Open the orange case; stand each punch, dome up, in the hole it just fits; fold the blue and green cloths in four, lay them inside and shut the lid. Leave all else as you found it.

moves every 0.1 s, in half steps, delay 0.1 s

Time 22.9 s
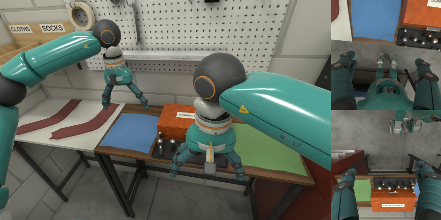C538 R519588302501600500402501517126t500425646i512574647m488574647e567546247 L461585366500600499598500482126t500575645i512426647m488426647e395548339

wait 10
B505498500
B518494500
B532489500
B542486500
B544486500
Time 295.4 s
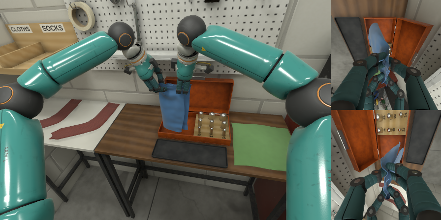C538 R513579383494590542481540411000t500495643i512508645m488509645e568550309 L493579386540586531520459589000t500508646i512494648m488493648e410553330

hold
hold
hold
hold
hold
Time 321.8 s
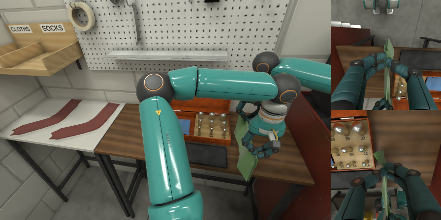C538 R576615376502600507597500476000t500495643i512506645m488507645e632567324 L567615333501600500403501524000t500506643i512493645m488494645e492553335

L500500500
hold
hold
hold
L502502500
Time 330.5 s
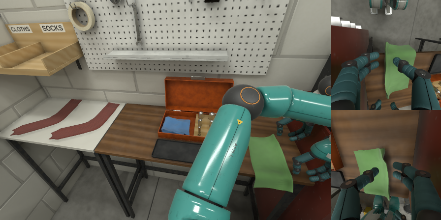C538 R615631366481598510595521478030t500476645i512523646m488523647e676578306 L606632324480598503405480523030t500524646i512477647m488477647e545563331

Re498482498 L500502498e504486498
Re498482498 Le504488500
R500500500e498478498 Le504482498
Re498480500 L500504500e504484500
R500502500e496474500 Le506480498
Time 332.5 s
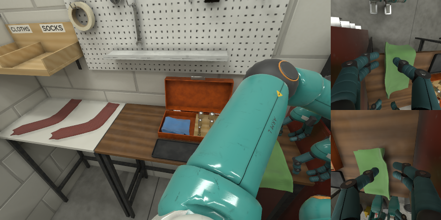C538 R615631366481598509595521478030t500476645i512523646m488523647e667554302 L606632323479598503405479524030t500524646i512477647m488477647e550545320

R500496500
hold
L500494502502500500500
hold
hold
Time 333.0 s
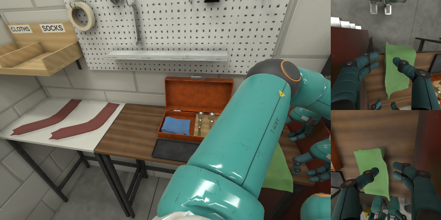C538 R615631366481598510595521478030t500476645i512523646m488523647e667553302 L606632324480598503405479524030t500524646i512477647m488477647e550544320

hold
R498498502 L498498502 B499499500
R496498506 L496498506 B498497500
R492498510 L492498510 B496495500
R491498514 L491498514 B494494500
R487498519 L487498517 B492492500
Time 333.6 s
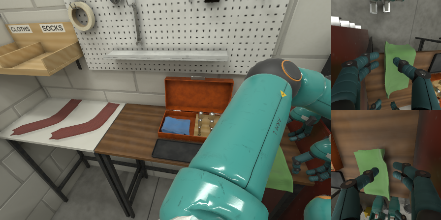C538 R615631366481598510595521478030t500476645i512523646m488523647e666554301 L606632324480598503405479523030t500524646i512477647m488477647e550544319

R483496521 L485498521 B490491500
R483498521 L485500523 B490490500
R485498521 L485500523 B490490500
R485500523 L485500523 B490490500
R485500521 L485498521 B491491500
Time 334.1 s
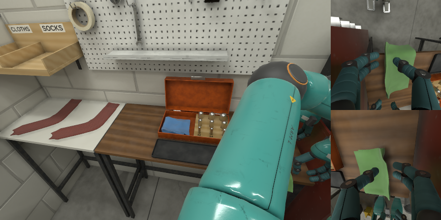C538 R615631366481598510595521478030t500476645i512523646m488523647e665555300 L606632324480598503405479523030t500524646i512477647m488477647e550544316

R487498517 L487498517 B492492500
R491498516 L489500515 B494494500
R492500510 L492500510 B496496500
R496500506 B498498500
L498500502
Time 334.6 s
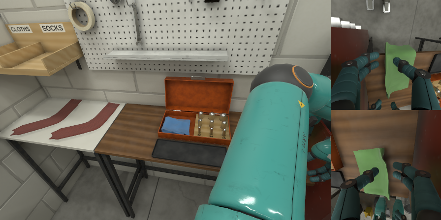C538 R615631366481598510595521478030t500476645i512523646m488523647e663557298 L607632323480598504405479524030t500524646i512477647m488477647e551544313

hold
hold
hold
hold
R487494489504510504500t500492500i500509500m500509500 L476500503510512502500t500508500i500492500m500492500
R475488477506522506500t500483500i500517500m500517500 L450500504518526505500t500516500i500483500m500483500
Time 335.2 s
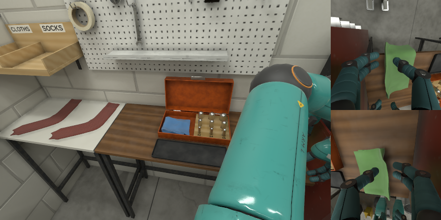C538 R614630366480597511595522477030t500476645i512523646m488523647e664556297 L606632324480598505405479524030t500524646i512477647m488477647e549543314

R473484469506526508500t500479500i500521500m500521500 L442500503522532507500t500523500i500477500m500477500
R472486467508526508500 L446502503522532505500
R474488465508526508500 L452504502522530505500e486460495
R476490465506524508500 L454504500522530507500e494462490
R478490463506524508500 L458504496520530507500e498470490
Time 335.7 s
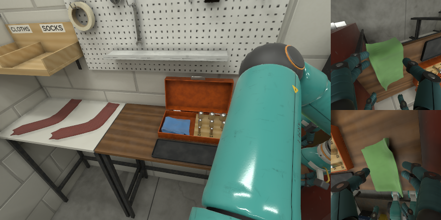C538 R608627358478595522586529459072t500455645i512544647m488544647e670551294 L592633325480594529415469543076t500547646i512455647m488454647e544534314

R478490461506526508500 L460504496520530505500e501474488
R480494457506526508500m500501500 L462506498522530505500e505480488
R482496457506526508500 L466508496522530507500
R484498459506526508500 L468508494522530507500
R484500459506526508500 L472510493522530505500
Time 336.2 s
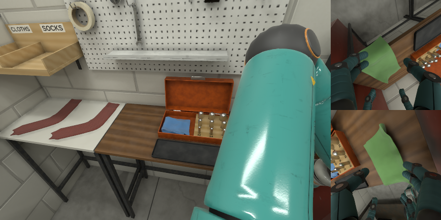C538 R601625347479591535570539441074t500454645i512545646m488545647e674546290 L581635325487583554435452558078t500548646i512454647m488453647e545527310

R484500457506526508500 L474510493522530505500
R486502457506526508500 L476510493522530507500
R488504459508526508500 L480510493522530507500
R488506461508526508500e498514504 L484512493522530505500
R488508461506526508500e494518508 L484514493522530505500
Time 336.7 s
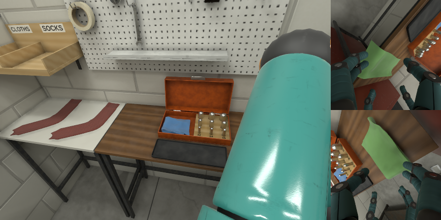C538 R598625336482586547551549430074t500454645i512545646m488545647e675549290 L574637323502569572455436562078t500548646i512454647m488453647e552531308

R490510460506526508500e492524510 L486514493520530505500
R492514462506526508500 L490514492520530505500
R492514466508526508500 L492514494522530505500
R492518468508526508500 L494516494524530507500
R495520470506526508500 L496516494522530507500
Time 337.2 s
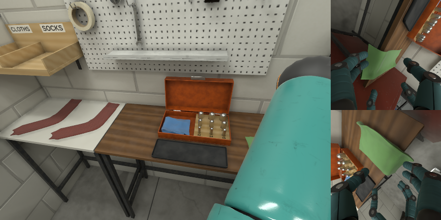C538 R595629326489581557529558424074t500454645i512545646m488545647e672558293 L571641322521554582476422558078t500548646i512454647m488453647e562543305

R495522472506524508500 L498516494522530505500e516558497
R495524474508524506500 L500516496522530505500e456574544
R497528478508526506500 L502518498522530507500e403584575
R495532482506526508500 L500520500522530507500e385584572
R497530486508526508500 L504518502522530505500e388574551
